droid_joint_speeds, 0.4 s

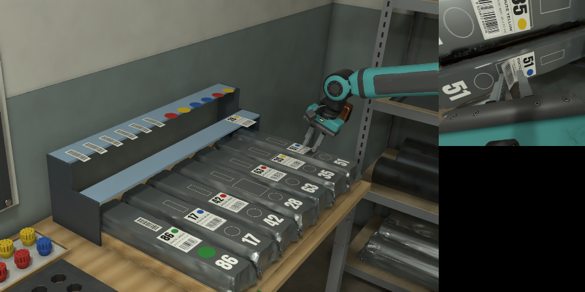R joints 19 -4 111 0 55 88, 643 -196 94, 29 -9 -95, 91 -29 30, 24. Camera 509 1312 782, 25 -87 -43, -95 -30 5

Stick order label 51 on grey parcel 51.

[0.00, 0.22, -0.21, -0.02, 0.60, 0.02, 0.71]
